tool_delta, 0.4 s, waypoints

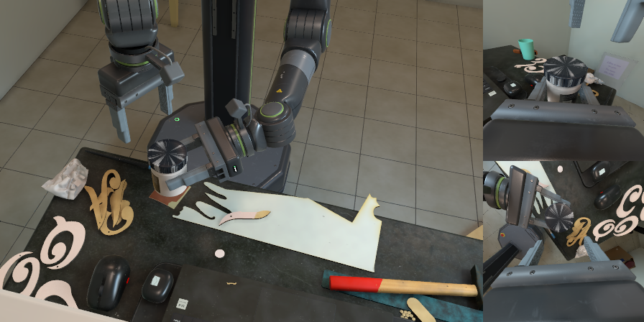R -140 558 587, 0 100 -1, -66 -1 -76, 81. L -108 656 565, -91 21 -36, -37 0 93, 58. Camera 783, 2 74 67, 100 -3 0

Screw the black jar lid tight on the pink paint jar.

R500500495500500500500 L472420443532500494490
